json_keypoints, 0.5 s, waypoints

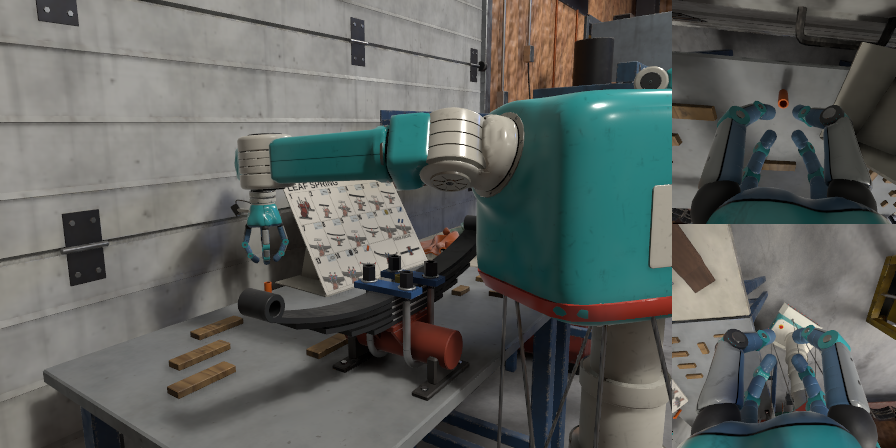R 369 -372 263, -1 0 -100, -98 20 1, 30, tips 0 -22 123, 22 0 123, 0 22 123, -22 0 123. L 529 508 104, 0 0 -100, 100 -4 0, 30, tips 0 22 123, 22 0 123, 0 -22 123, -22 0 123. Base. Camera -636 610 381, 96 -22 -17, -23 -97 -3
{"right": {"points": [371.2, -371.2, 383.1, 394.1, -376.7, 262.8, 344.9, -366.6, 263.4], "thumb": [0.0, -21.8, 123.1], "index": [21.6, 0.0, 123.2], "middle": [0.0, 21.8, 122.9], "ring": [-21.9, 0.0, 122.9]}, "left": {"points": [529.3, 508.3, 224.1, 554.1, 506.6, 104.1, 504.2, 508.8, 104.1], "thumb": [0.0, 21.8, 123.3], "index": [21.6, 0.0, 122.9], "middle": [0.0, -21.6, 122.8], "ring": [-21.9, 0.0, 122.9]}, "base": [0.0, 0.0, 0.000]}

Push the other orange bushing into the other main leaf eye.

{"right": {"points": [371.2, -371.2, 383.1, 394.2, -376.7, 262.7, 344.9, -366.6, 263.4], "thumb": [0.0, -21.0, 123.1], "index": [22.1, 0.0, 123.3], "middle": [0.0, 22.0, 122.9], "ring": [-22.6, 0.0, 122.9]}, "left": {"points": [526.9, 508.0, 159.9, 551.7, 506.3, 39.9, 501.8, 508.6, 39.9], "thumb": [0.0, 22.0, 123.5], "index": [21.2, 0.0, 123.7], "middle": [0.0, -21.5, 123.6], "ring": [-21.5, 0.0, 123.7]}, "base": [-0.3, 0.0, 0.000]}
